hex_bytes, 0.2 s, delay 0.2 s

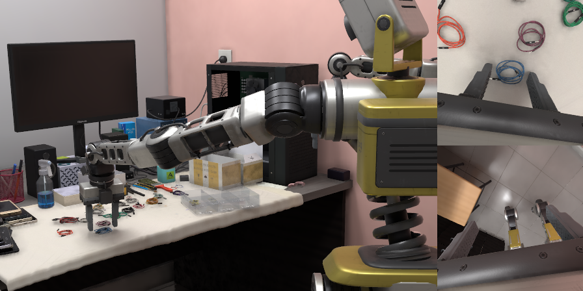R 309 304 1536, 0 100 0, 100 0 -7, 110. L -329 521 1562, -6 99 12, 89 0 45, 57. Camera 544, 0 19 98, 100 2 0

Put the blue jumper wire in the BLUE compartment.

8008008008008008000007FE80880A8008008007AB
